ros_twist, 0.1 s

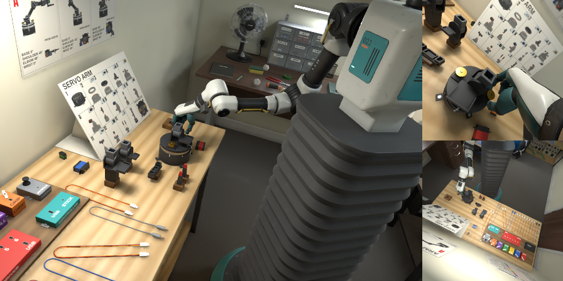R 407 -391 96, 0 -3 -100, 89 -46 2, 15, tips 8 25 124, 24 65 126, 7 45 69, -10 42 62, -21 40 56. Base. Camera 687 617 758, -32 -77 -55, -95 27 17

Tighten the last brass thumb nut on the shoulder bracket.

twist: {linear: {x: 0.000, y: 0.000, z: 0.000}, angular: {x: 0.00, y: 0.00, z: 0.00}}
gripper: {position: 0.005}
thumb: {thumb_x: 0.009, thumb_y: 0.022, thumb_z: 0.000}
index: {index_x: -0.004, index_y: -0.024, index_z: -0.005}
middle: {middle_x: 0.000, middle_y: 0.000, middle_z: 0.000}
ring: {ring_x: 0.000, ring_y: 0.000, ring_z: 0.000}
little: {little_x: 0.000, little_y: 0.000, little_z: 0.000}
cmd_vel: {linear: {x: 0.000, y: 0.000}, angular: {z: 0.00}}
